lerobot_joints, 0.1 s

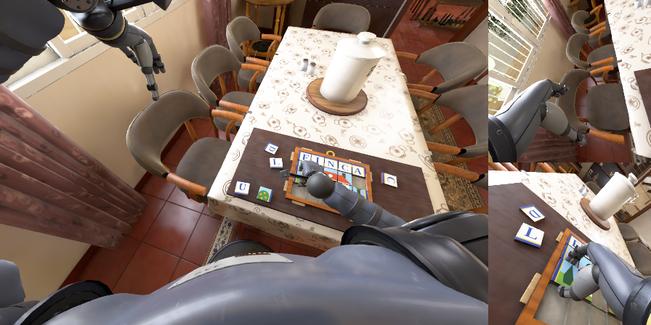R joints -14 47 -23 130 -7 -79 75, 386 -307 43, 10 -5 -99, 87 -48 11, 54, tips 15 11 124, 24 80 125, 6 80 125, -10 43 56, -22 42 51. L joints 97 38 -69 109 68 -98 64, 539 131 421, 0 0 -100, -100 0 0, 96, tips 15 12 123, 21 -106 124, 4 -106 125, -13 -107 122, -28 -104 102. Torso joints 716. Base. Camera 118 -12 653, 53 -10 -84, -18 -98 0
{"right_j1.pos": -13.6, "right_j2.pos": 47.1, "right_j3.pos": -23.2, "right_j4.pos": 130.1, "right_j5.pos": -7.1, "right_j6.pos": -79.5, "right_j7.pos": 74.7, "right_grip.pos": 56, "right_thumb_x.pos": 15.0, "right_thumb_y.pos": 11.0, "right_thumb_z.pos": 124.4, "right_index_x.pos": 24.1, "right_index_y.pos": 79.9, "right_index_z.pos": 125.4, "right_middle_x.pos": 6.1, "right_middle_y.pos": 79.9, "right_middle_z.pos": 125.3, "right_ring_x.pos": -9.9, "right_ring_y.pos": 42.6, "right_ring_z.pos": 56.1, "right_little_x.pos": -21.9, "right_little_y.pos": 41.7, "right_little_z.pos": 51.0, "left_j1.pos": 97.1, "left_j2.pos": 38.4, "left_j3.pos": -69.2, "left_j4.pos": 108.7, "left_j5.pos": 68.4, "left_j6.pos": -98.2, "left_j7.pos": 64.5, "left_grip.pos": 100, "left_thumb_x.pos": 15.1, "left_thumb_y.pos": 12.0, "left_thumb_z.pos": 123.1, "left_index_x.pos": 21.1, "left_index_y.pos": -105.7, "left_index_z.pos": 124.2, "left_middle_x.pos": 4.0, "left_middle_y.pos": -106.2, "left_middle_z.pos": 125.3, "left_ring_x.pos": -12.5, "left_ring_y.pos": -106.9, "left_ring_z.pos": 121.5, "left_little_x.pos": -28.1, "left_little_y.pos": -104.4, "left_little_z.pos": 102.2, "t1.pos": 715.5, "forward.pos": 0.0, "left.pos": 0.0, "turn_left.pos": 0.0}

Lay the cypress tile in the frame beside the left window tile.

{"right_j1.pos": -13.5, "right_j2.pos": 47.2, "right_j3.pos": -23.0, "right_j4.pos": 130.5, "right_j5.pos": -6.8, "right_j6.pos": -79.9, "right_j7.pos": 74.5, "right_grip.pos": 64, "right_thumb_x.pos": 15.0, "right_thumb_y.pos": 6.1, "right_thumb_z.pos": 124.4, "right_index_x.pos": 24.2, "right_index_y.pos": 85.9, "right_index_z.pos": 125.4, "right_middle_x.pos": 6.1, "right_middle_y.pos": 86.5, "right_middle_z.pos": 125.3, "right_ring_x.pos": -10.0, "right_ring_y.pos": 42.2, "right_ring_z.pos": 57.1, "right_little_x.pos": -21.5, "right_little_y.pos": 41.7, "right_little_z.pos": 50.9, "left_j1.pos": 97.1, "left_j2.pos": 38.4, "left_j3.pos": -69.2, "left_j4.pos": 108.7, "left_j5.pos": 68.4, "left_j6.pos": -98.2, "left_j7.pos": 64.5, "left_grip.pos": 100, "left_thumb_x.pos": 15.1, "left_thumb_y.pos": 12.0, "left_thumb_z.pos": 123.1, "left_index_x.pos": 21.1, "left_index_y.pos": -105.7, "left_index_z.pos": 124.2, "left_middle_x.pos": 4.0, "left_middle_y.pos": -106.2, "left_middle_z.pos": 125.3, "left_ring_x.pos": -12.5, "left_ring_y.pos": -106.9, "left_ring_z.pos": 121.5, "left_little_x.pos": -28.1, "left_little_y.pos": -104.4, "left_little_z.pos": 102.2, "t1.pos": 715.5, "forward.pos": 0.0, "left.pos": 0.0, "turn_left.pos": 0.0}
